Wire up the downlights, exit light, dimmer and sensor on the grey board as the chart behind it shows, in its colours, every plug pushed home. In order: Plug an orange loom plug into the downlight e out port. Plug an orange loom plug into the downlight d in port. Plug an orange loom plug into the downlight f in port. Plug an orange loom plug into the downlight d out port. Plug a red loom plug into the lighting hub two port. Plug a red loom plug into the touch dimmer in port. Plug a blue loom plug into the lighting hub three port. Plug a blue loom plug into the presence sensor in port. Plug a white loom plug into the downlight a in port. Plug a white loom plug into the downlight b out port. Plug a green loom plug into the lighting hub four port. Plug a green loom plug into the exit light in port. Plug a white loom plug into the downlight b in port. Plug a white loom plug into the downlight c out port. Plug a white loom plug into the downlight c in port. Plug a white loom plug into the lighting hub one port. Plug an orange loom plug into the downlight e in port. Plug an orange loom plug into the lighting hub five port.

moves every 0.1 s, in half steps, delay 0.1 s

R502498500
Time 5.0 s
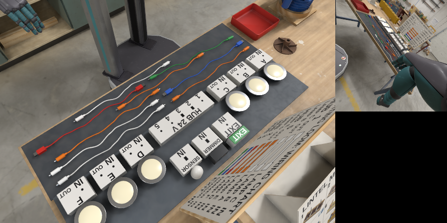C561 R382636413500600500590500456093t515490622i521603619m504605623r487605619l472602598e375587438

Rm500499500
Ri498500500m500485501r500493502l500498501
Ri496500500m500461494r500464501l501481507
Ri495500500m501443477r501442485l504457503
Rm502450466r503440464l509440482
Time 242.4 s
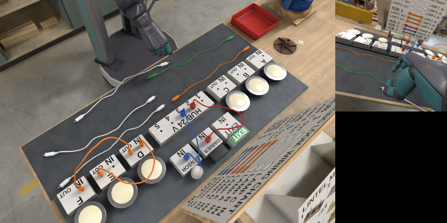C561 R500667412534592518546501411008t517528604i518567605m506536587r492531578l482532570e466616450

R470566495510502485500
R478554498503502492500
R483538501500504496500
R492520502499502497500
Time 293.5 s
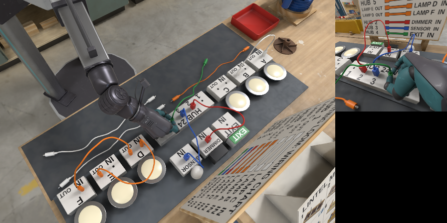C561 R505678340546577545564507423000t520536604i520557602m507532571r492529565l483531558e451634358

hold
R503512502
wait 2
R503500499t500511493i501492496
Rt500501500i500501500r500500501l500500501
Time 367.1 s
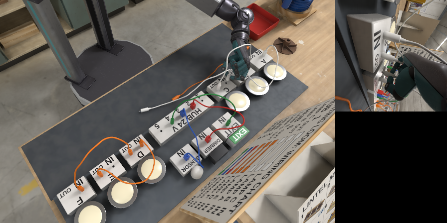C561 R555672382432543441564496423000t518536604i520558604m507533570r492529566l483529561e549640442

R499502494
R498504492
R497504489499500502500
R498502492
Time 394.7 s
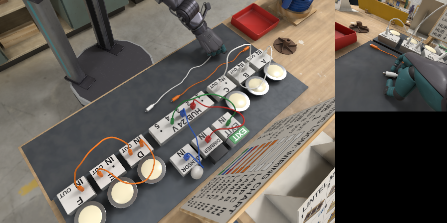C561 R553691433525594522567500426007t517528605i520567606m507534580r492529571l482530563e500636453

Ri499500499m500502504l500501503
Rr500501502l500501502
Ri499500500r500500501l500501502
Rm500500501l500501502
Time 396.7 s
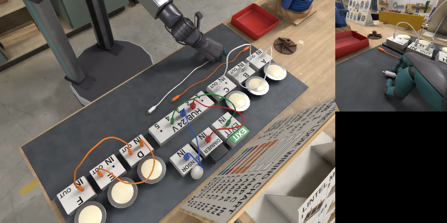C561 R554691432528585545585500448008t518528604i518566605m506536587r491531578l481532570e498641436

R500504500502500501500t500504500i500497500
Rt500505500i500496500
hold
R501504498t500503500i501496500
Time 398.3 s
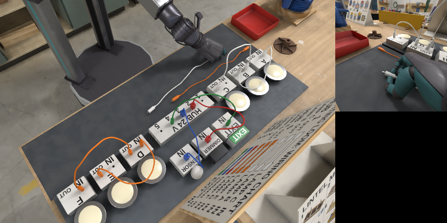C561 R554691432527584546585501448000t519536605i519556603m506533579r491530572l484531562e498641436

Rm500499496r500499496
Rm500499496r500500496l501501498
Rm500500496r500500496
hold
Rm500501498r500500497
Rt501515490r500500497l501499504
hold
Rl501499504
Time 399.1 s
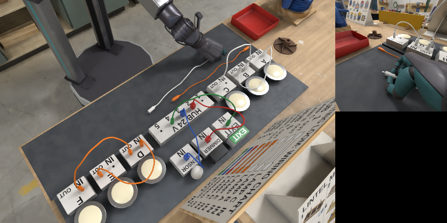C561 R554691432527584546585501448000t519536605i519556603m507532571r492528566l484530558e498641436

Rl501499504
Rl501500504
Rt501513492l501500505
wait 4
R502500501
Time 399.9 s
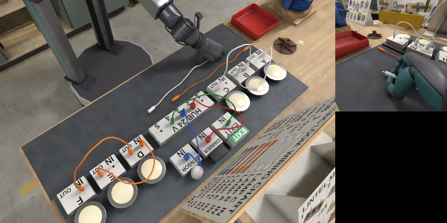C561 R554691432527584546585501448000t519536605i519556603m507532571r492528566l483529561e498641436

R502496501
R501488498
R501482498
R501476498496502502500
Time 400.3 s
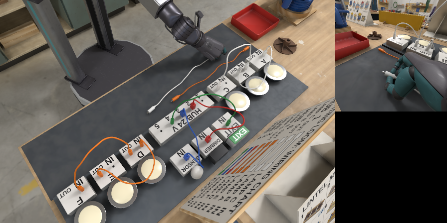C561 R554689432527585546585501448000t519535606i519556603m507532571r492529566l483529562e498640436

R500468500490502508500
R498456499485502512500
R498446496481502516500
R492450490477504521500
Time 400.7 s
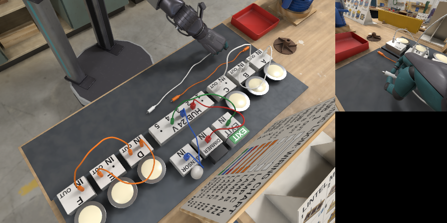C561 R553681432522590538585502447000t519535606i519556603m507532571r492529566l483529562e498632439

R485460486474506524500
R482472484473504525500
R478482479473504525500
R478486479473504525500
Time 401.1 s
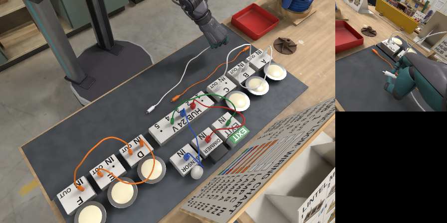C561 R550674429509597522582506443000t519535606i519556603m507532571r492529566l483529562e501619445

R475488480471506524500
R477488481471506524500
R477488481472504527500
R476488478472504527500
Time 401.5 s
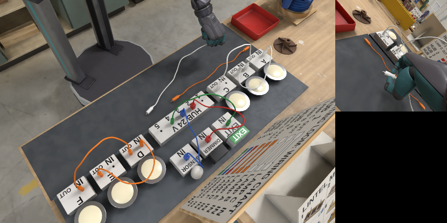C561 R543671423489599499578508438000t519535606i519556603m507532571r492529566l483529562e504614450

R476490478472504527500
R476490478472506527500
R480490476472506527500
R493492465472504527500
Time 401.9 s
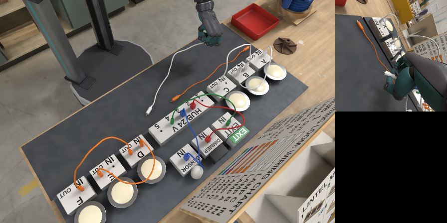C561 R537668418470593480574509433000t519535606i519556603m507532571r492529566l483529562e507613455

R508494456473504525500
R528494440473506525500
R542494428472506527500
R551496421472504527500
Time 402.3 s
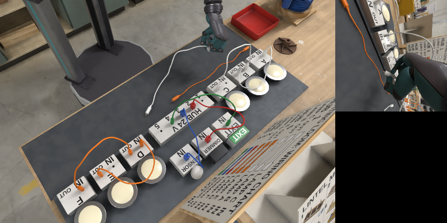C561 R539665406453580463569508429000t519535606i519556603m507532571r492529566l483529562e518615454

R554498420472504527500
R554502420473504525500
R548510426474504524500
R537524440477502521500
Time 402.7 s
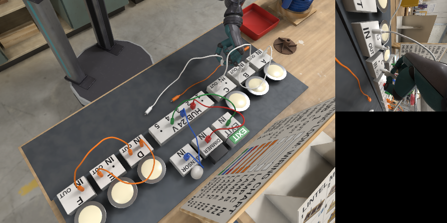C561 R550664389438561451565506425000t519535606i519556602m507532571r492529566l483529562e537622445

R528536459482502517500
R516538474489502510500
R508528486492500505500
R501518494
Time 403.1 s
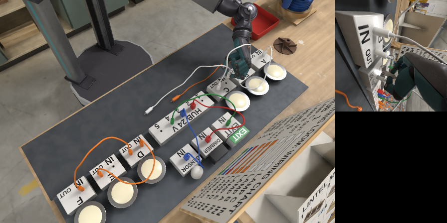C561 R554670381431548446563504423000t519535606i519556602m507532571r492529566l483529562e549633439

hold
hold
hold
R501506498499500502500
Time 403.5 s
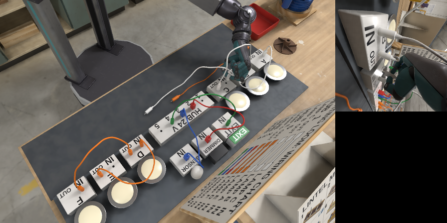C561 R555671381431547445564504423000t519535606i519556602m507532571r492529566l483529562e549636439

R501510498
R501510498497500501500
R498506499
R498506499
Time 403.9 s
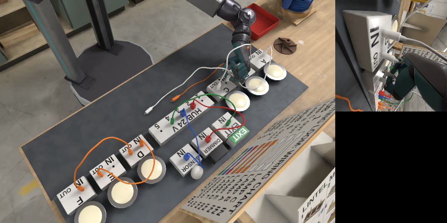C561 R555673380431546445564503423000t519535606i519556602m507532571r492529566l483529562e549638439

R498506499
R501508498
R501508498
R501508498
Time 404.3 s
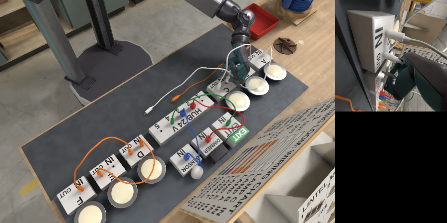C561 R555674380431546445564503423000t519535606i519556602m507532571r492529566l483529562e549639439

R500508500
R500508500
hold
R499508497
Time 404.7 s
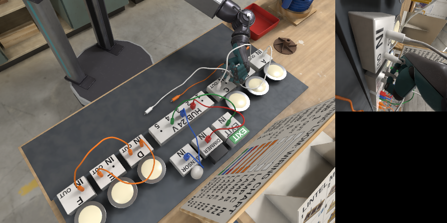C561 R555674381431546445564503423000t518535606i519556602m507532571r492529566l483529562e549640439

hold
hold
hold
R500504500
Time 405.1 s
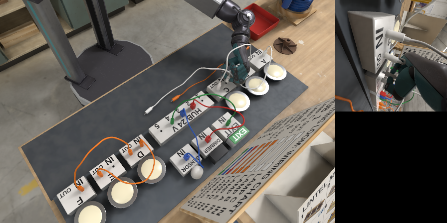C561 R555674380431546445564503423000t518535606i519556602m507532571r492529566l483529562e549640439

R500500500
R498498499
R499496497
R501496498
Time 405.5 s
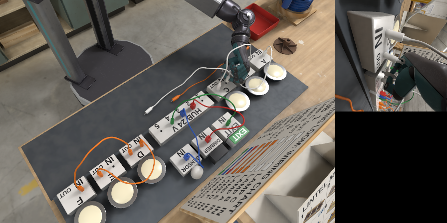C561 R555674381431546445564503423000t519535606i519556602m507532571r492529566l483529562e549639439

hold
R500498500
hold
hold
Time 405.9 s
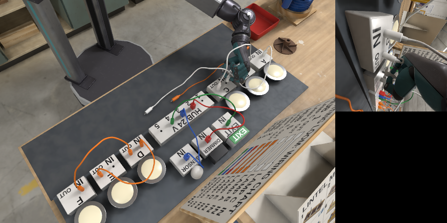C561 R555673381431546445564503423000t519535606i519556602m507532571r492529566l483529562e549639439

hold
R499500494499502502500
R495500492
R497502493
R499506497
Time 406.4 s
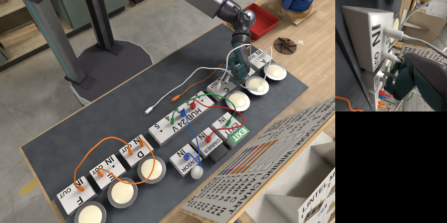C561 R554673380430545445563503422000t519535606i519556602m507532571r492529566l483529562e549639439

R500508500
R500508500
R501506498
R501506498
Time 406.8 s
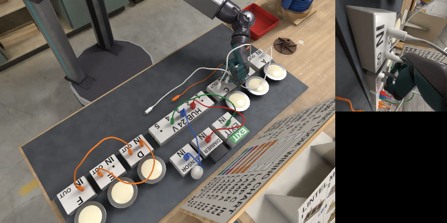C561 R554674380430545445563503422000t519535606i519556602m507532571r492529566l483529562e549640439

R500506500
hold
hold
R499504497
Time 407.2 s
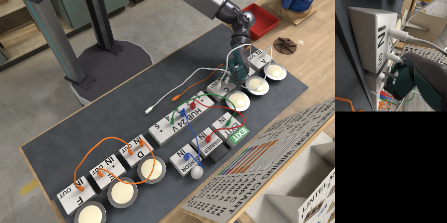C561 R554675380430545445563503422000t518535606i519556602m507532571r492529566l483529562e549641439

R499506497t500508495i501495498m500503514r499502511l500503508
R501510498t501516489i502489493m500502511r499502507l500502505
R501512498t502523483i504483487m500501503r499501500l501501500
R501514498t503522484m500499496r500499496
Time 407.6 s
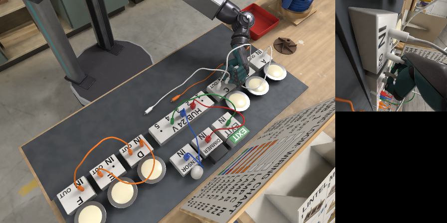C561 R554675380430546445563503422000t517536605i520557603m507534582r492530573l482531567e550641438

R498516499t504521485r500499496l502500496
R498516499i504483488m500499496r500499496l502500496
Rm500499496r500499496
R497516498m500499496r500499496l501500497
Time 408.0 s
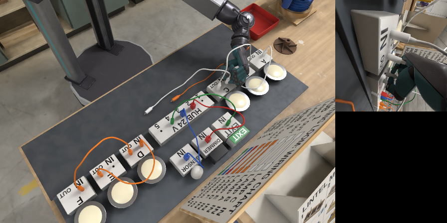C561 R554676380430546445563503422000t515536605i519556602m507533576r492529568l483530561e550641438

Rt505521485m500499496r500500496l501500497
R498516496
Rm500500497l501501498
R497514498
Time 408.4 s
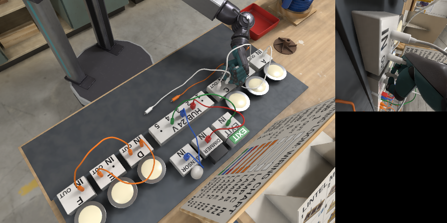C561 R555676380430546445563502422000t515536605i519556602m507532572r493529564l483530558e550642438

R497512498
hold
R498512496
hold
hold
